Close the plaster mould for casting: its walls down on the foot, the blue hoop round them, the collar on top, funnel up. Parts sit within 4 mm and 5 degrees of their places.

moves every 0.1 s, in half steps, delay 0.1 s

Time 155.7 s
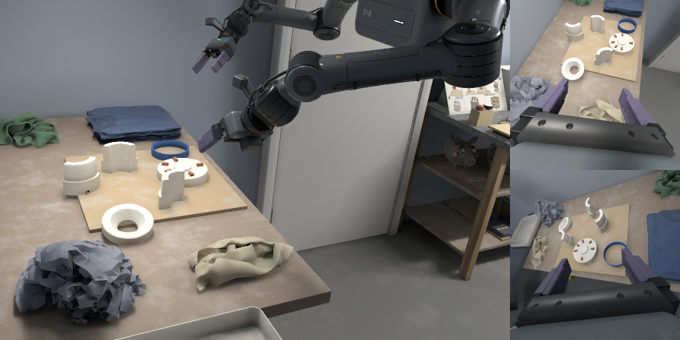C524 R467608681453560435435526571094e572570737 L489608520452567556583514554094e596538478

hold
B500499504
B501497514
B502494529
B504491543
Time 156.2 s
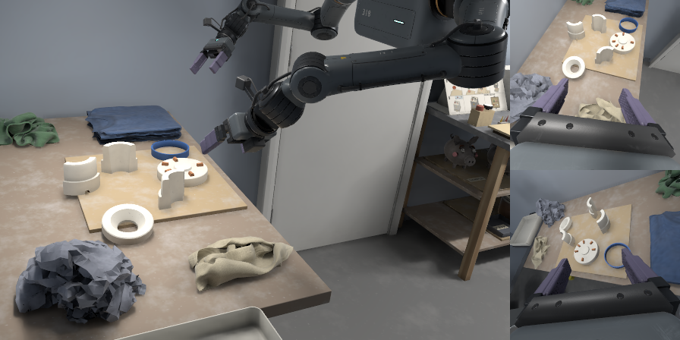C524 R463608676456560433432526568094e566570736 L493608516450567554581514557094e601538479

B505488554
B505487562
B505486568
B506485572
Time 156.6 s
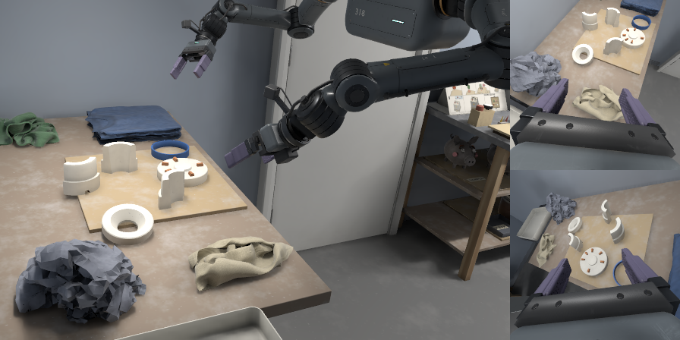C524 R450608652469560426420526554094e540570730 L508608500441567544569514571094e622538484

B506485572
B506485569
B505487563
B504489554
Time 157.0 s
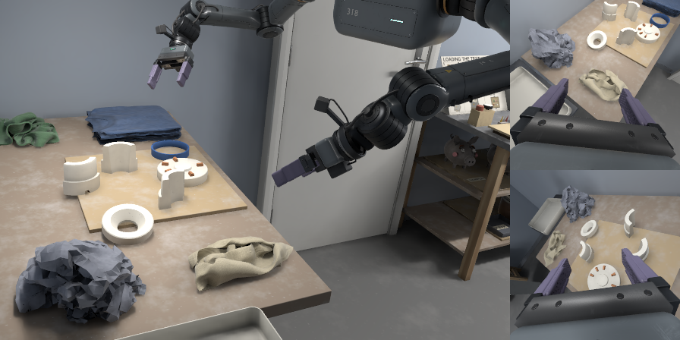C524 R441607622485560421410526536094e512570717 L530608486433567531552514584094e644538494

B503491543
B502493530
B501497516
hold
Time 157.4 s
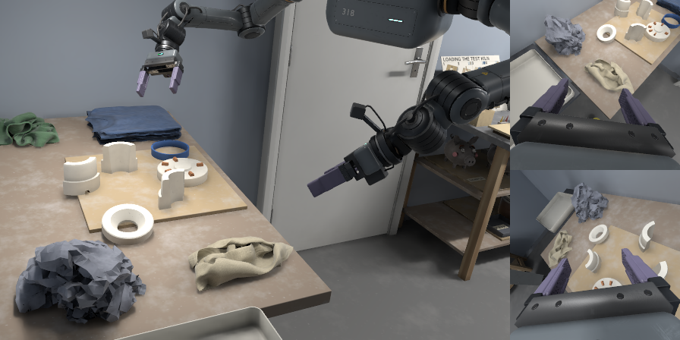C524 R439607608493560420407526527094e500570710 L541608482430567524544514589094e654538500

hold
hold
hold
hold
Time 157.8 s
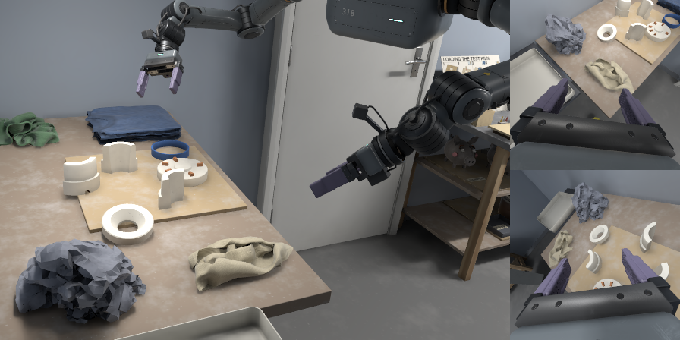C524 R439607608493560420407526527094e501570710 L541608482430567524544514589094e653538500

R487520508506510501460
R473540519510522503460
R469548522514530504460
R467550524516532502500
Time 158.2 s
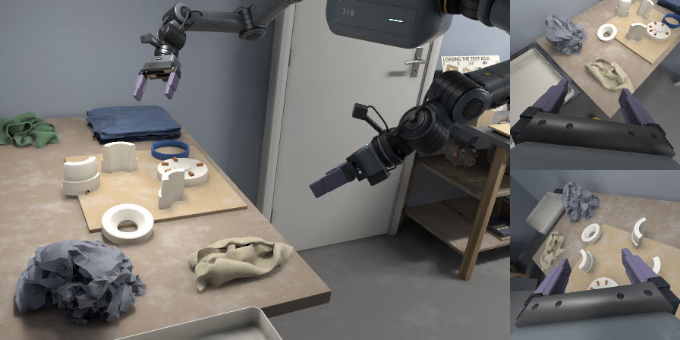C524 R434615611481565426412522542094e504572710 L541608482430567524544514589094e653538500

R467548524518534502500
R469546524518534502465
R471544524518534500500
R471544524516534498500
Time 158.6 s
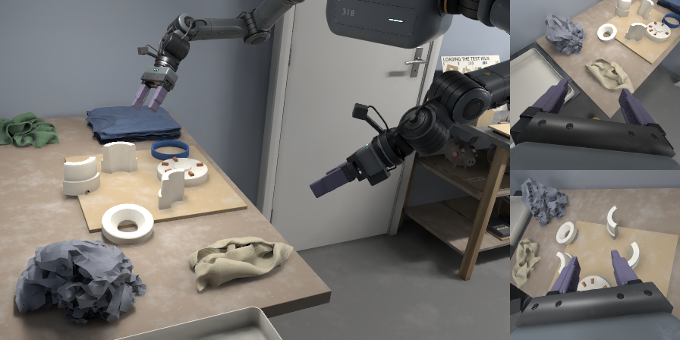C524 R427625616464573442425514565052e506575708 L541608482430567524544514589094e653538500

R471544524516534498500
R473544525517534496500
R473544523517534494500e491520473
R473546523517534494500
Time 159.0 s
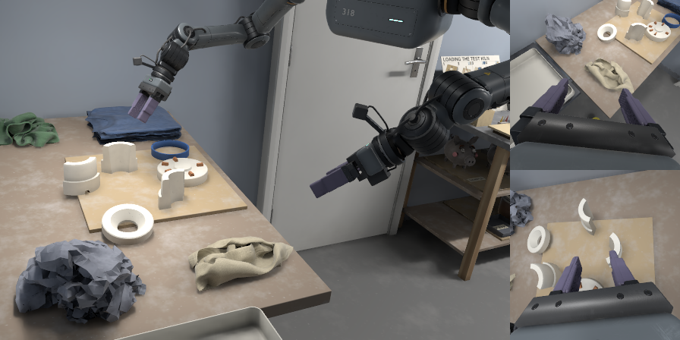C524 R421635622454581463445507583052e505579704 L541608482430567524544514589094e653538500

R473552523517534494500
R469552520515534494500
R472546513511524493500
R479538505507514495500
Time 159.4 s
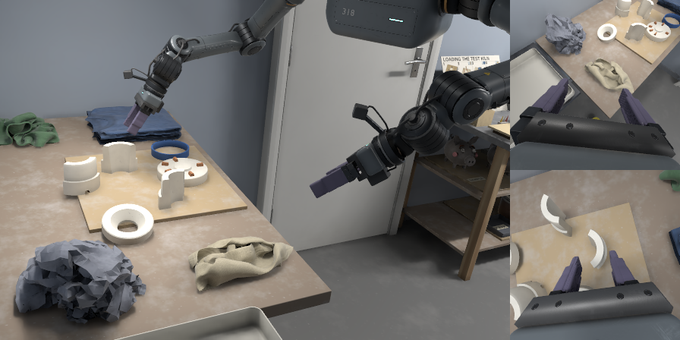C524 R415646626452586483466500594052e500582696 L541608482430567524544514589094e653538500

R490522503504508499500
hold
R500500500500500500500
R500500500
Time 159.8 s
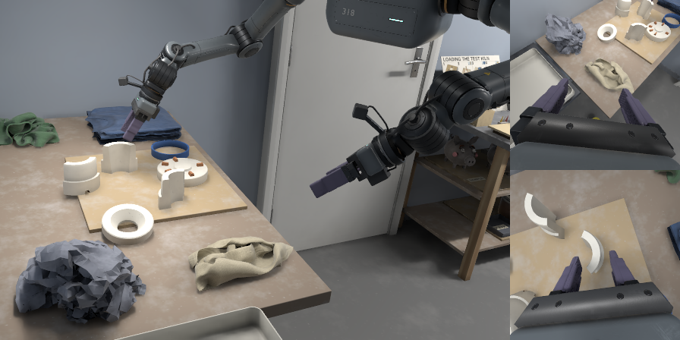C524 R413649626452587486469498595052e499583695 L541608482430567524544514589094e653538500

R498504500
R490518497
R478532495
R475540493498498500500e488508480
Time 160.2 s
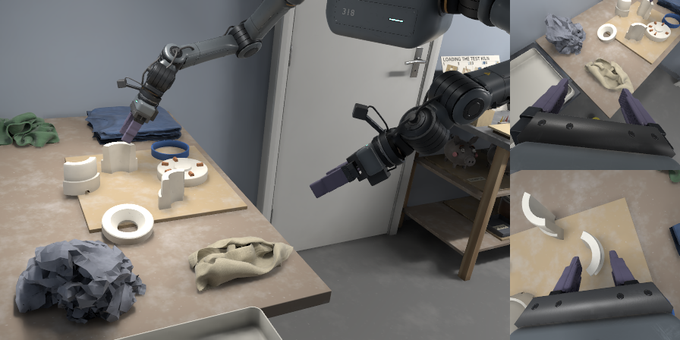C524 R411653625452587486469499595052e497583693 L541608482430567524544514589094e653538500

R477540493
R483534494
R486524496
R492512499
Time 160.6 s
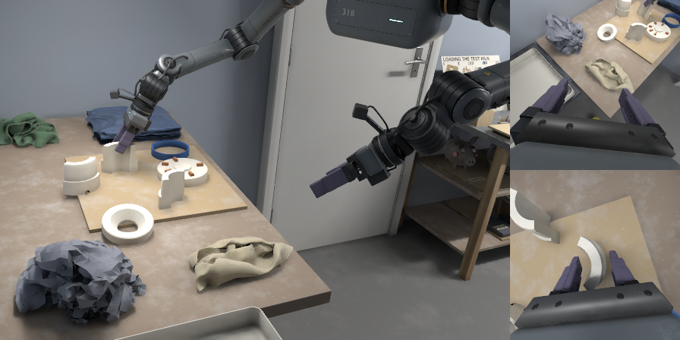C524 R407660624452587485468500595052e495584689 L541608482430567524544514589094e654538500

R498504500
hold
R500500500500500500460
R500500500500500500460
R500500500500500500460
hold
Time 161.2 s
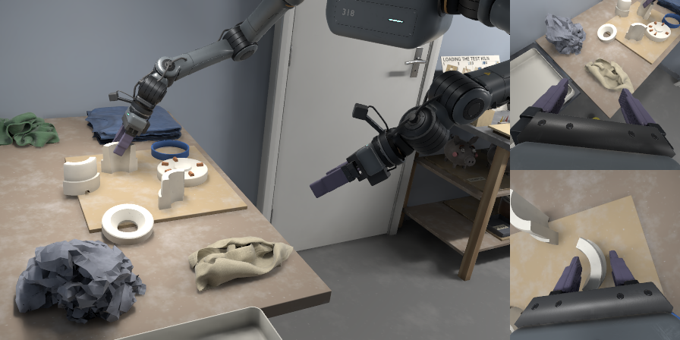C524 R406661624452587485468500595050e495584688 L541608482430567524544514589094e654538500

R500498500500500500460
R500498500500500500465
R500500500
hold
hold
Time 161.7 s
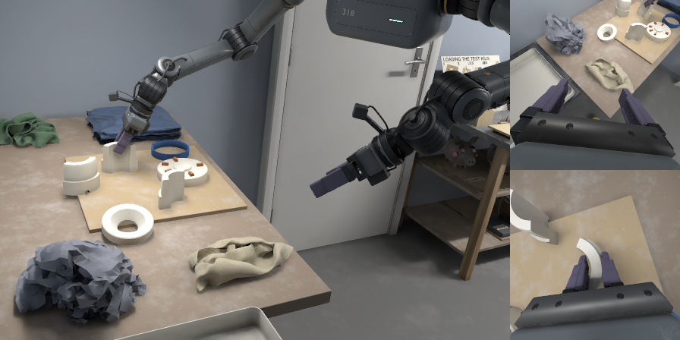C524 R406661624452587485468499595026e495584688 L541608482430567524544514589094e653538500

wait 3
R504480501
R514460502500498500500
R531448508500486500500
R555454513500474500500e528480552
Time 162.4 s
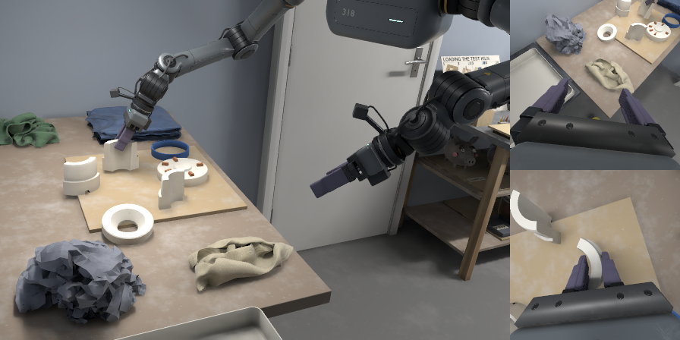C524 R409655624452586484467499594027e496582693 L541608482430567524544514589094e653538500

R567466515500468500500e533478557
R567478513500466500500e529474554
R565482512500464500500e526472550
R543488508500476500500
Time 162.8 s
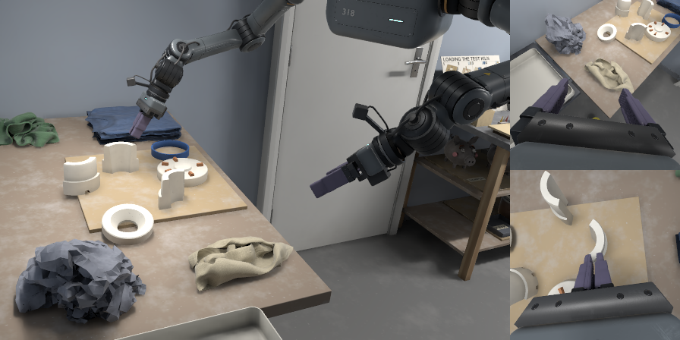C524 R423647627457586473445499583000e503577705 L541608482430567524544514589094e653538500

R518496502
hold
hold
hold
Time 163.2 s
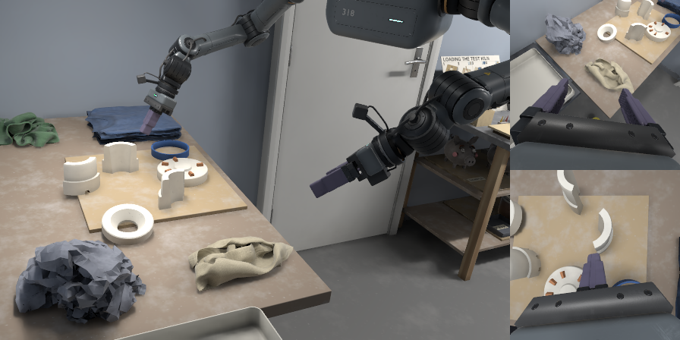C524 R427646628459586470439499579000e504576707 L541608482430567524544514589094e653538500

R488498498500510500540
R474498495500518500540
R469500494500524500540
R466500496500530500540
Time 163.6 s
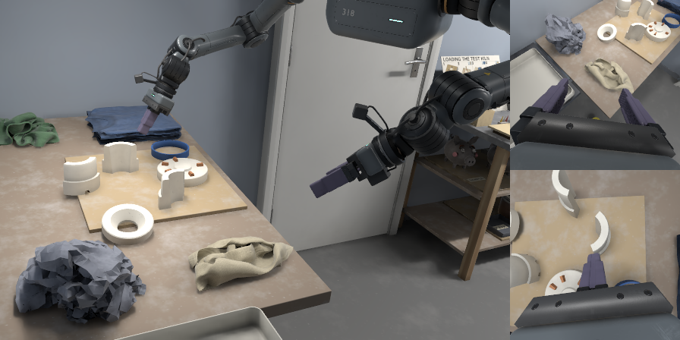C524 R423646627457586474446499584006e502578704 L541608482430567524544514589094e654538500

R468502496500532500539
R469504494500530500500
R472510494502524500500
R478512497502516500500
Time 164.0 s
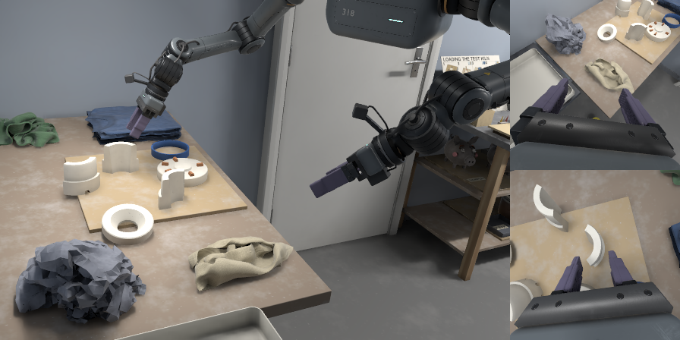C524 R416647626452586484467499594052e499582697 L541608482430567524544514589094e654539500

R490508499
hold
R500500500
hold
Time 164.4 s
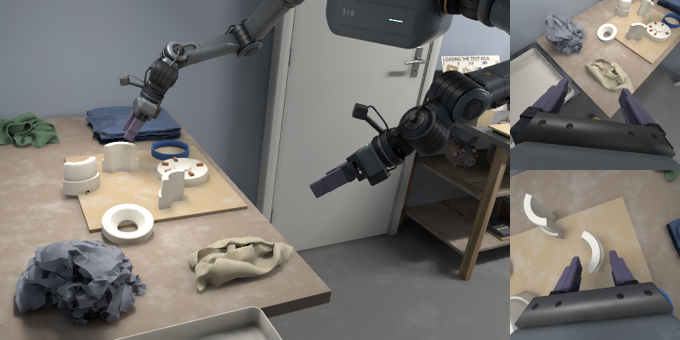C524 R414649626452586487472498596052e499582695 L541608482430567524544514589094e653538500

R498504500
R488518496
R479534493498500500500
R477540493e489508478
R479540493e491510477
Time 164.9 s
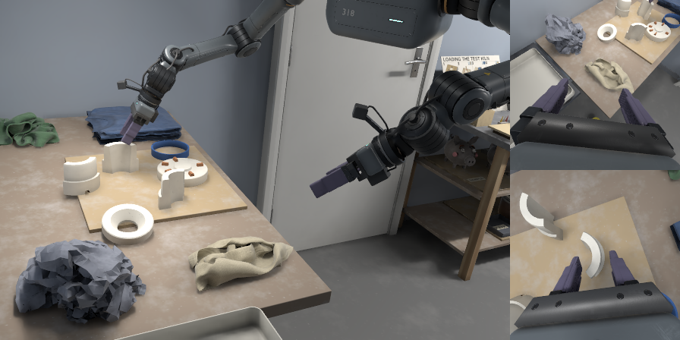C524 R411654625452586486471499596052e496583692 L541608482430567524544514589094e654539500

R482534496
R484524496
R492512499
hold
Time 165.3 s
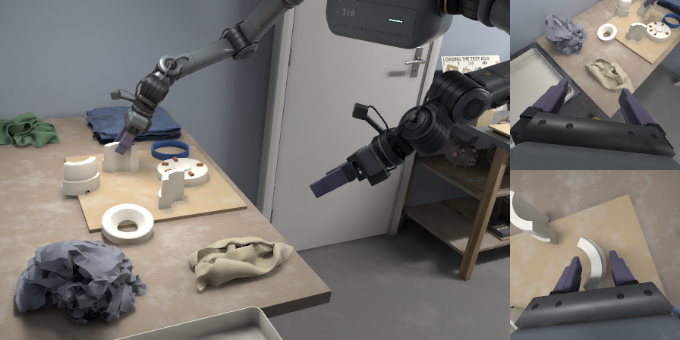C524 R407660624452587486471499596052e495584689 L541608482430567524544514589094e654539500

R500500500
R498500500500500500460
R500500500500500500460
R500500500500500500460
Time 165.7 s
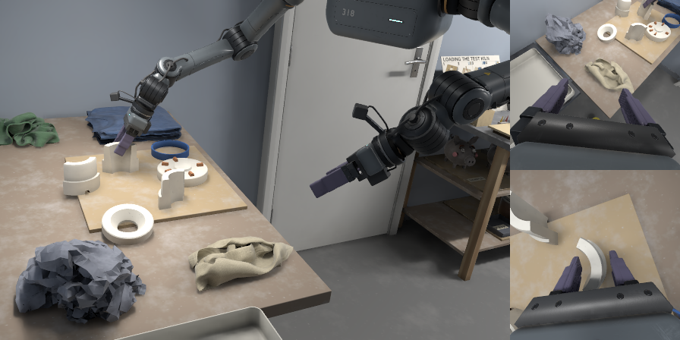C524 R407660624452586486471499596052e495584689 L541608482430567524544514589094e654539500

R500500500500500500460
R500500500500500500469
hold
hold
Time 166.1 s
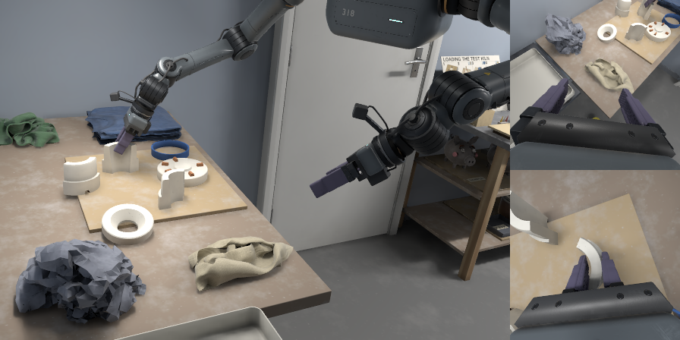C524 R407660624452586486471499596026e495584689 L541608482430567524544514589094e654539500

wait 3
R506478501
R514458502500496500500
R531450508500484500500
R551452513500472500500e526480552
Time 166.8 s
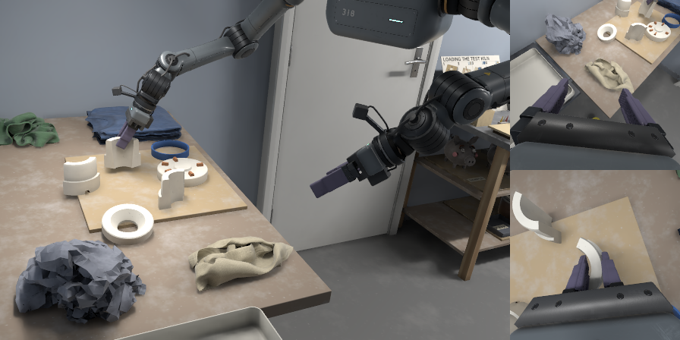C524 R411653625452586484466499594026e496582694 L541608481430567524544514589094e654539500

R563462514500468500500
R563474512500466500500
R561480512500464500500
R561482510500464500500
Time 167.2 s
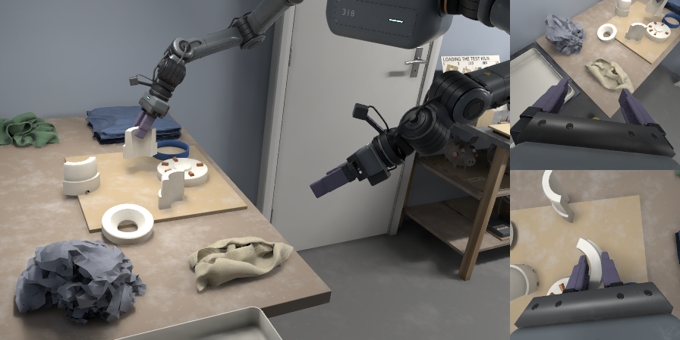C524 R424647628458586472444499583026e502576706 L541608482430567524544514589094e654539500

R565486508500464500500
R566492506500466500500e528476536
R564498500500468500500e527484526
R560506491500472500500
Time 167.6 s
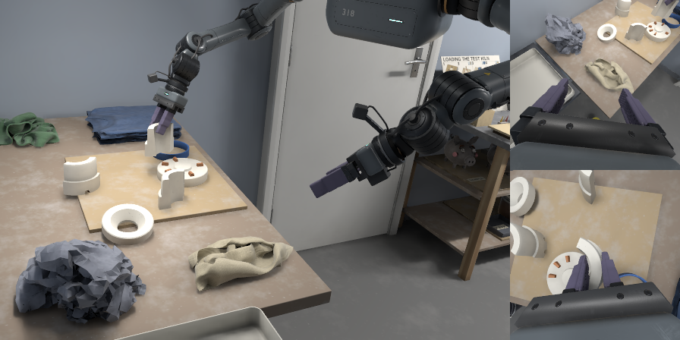C524 R439645629466587463424499565026e508570714 L541608482430567524544514589094e654539500

R546512488500482500500
R530514488498490498500
R515508492
hold
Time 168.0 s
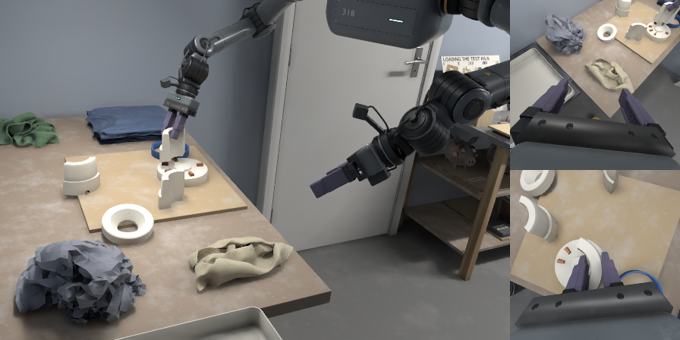C524 R446648627471587459418500557026e510570715 L541608482430567524544514589094e654538500

hold
hold
R502502496502500502500
R507506495
R509506495
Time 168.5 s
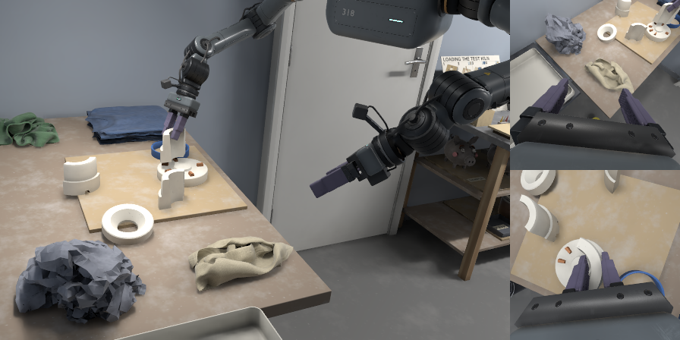C524 R447648626470587460418498557026e510571715 L541608482430567524544514589094e653539500

R506508497
R502510498
R500514500
R498514502
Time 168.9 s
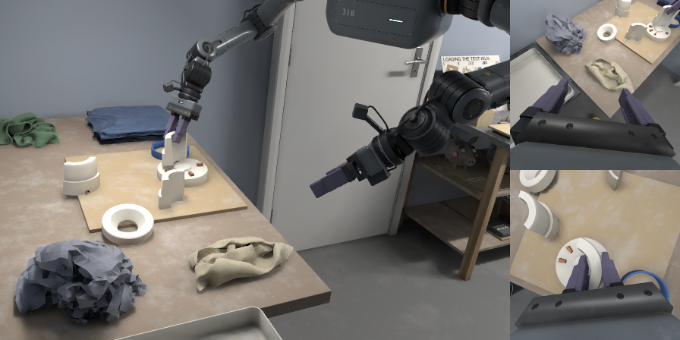C524 R448651625470587460418498557026e511572714 L541608482430567524544514589094e653538500

R498512502
R498506500
hold
hold
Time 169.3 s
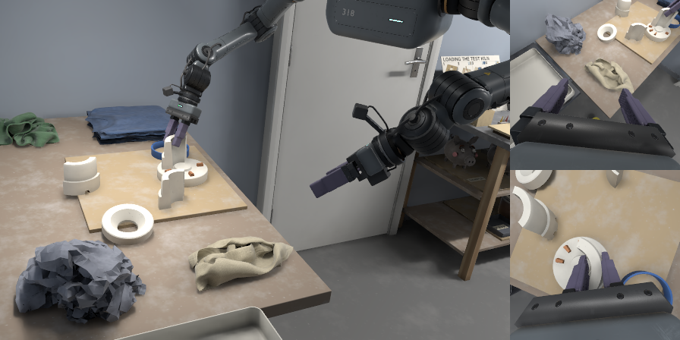C524 R448653625470587460418498557026e511572713 L541608482430567524544514589094e654538500

R500500500500500500514
hold
hold
hold
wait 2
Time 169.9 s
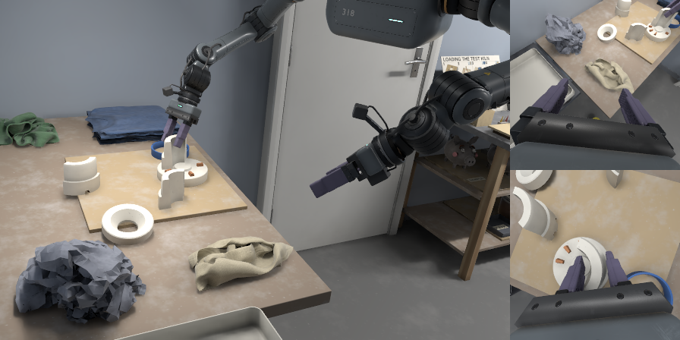C524 R448653625470587460418498557040e511572714 L541608482430567524544514589094e653538500

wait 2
R505480509
R508460515500500500512
R499452508500502500500e502484514
R483452494500506500500
